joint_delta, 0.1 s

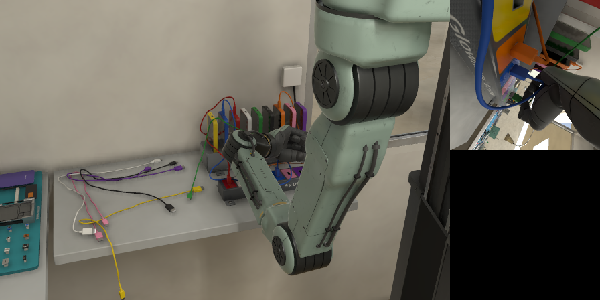R joints 72 13 91 -71 -76 -12, 10 -563 932, -96 3 -27, -1 -100 -6, 0, tips 23 48 130, 26 62 131, 8 55 75, -14 52 67. Torso joints 645. Camera 285 672 1612, -2 -88 -47, -100 2 -1

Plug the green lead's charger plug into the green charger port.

R500496497496508508500t502515491i502484489m500500499r500500499
